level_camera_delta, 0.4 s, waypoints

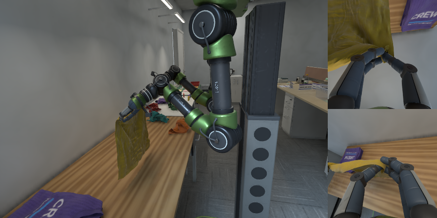R -125 207 1116, -81 57 -12, 3 24 97, 0, tips 0 -4 145, 12 4 147, -12 3 147. L -205 255 800, -71 67 22, -40 -14 -90, 0, tips 0 7 144, 12 -4 147, -12 -5 144. Base. Camera 1411, -2 27 96, 100 6 0

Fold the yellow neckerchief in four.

R476517506500500500500t500522486i500481490m500482490 L475516505500500499500t500480489i500518491m500512494 B500500500
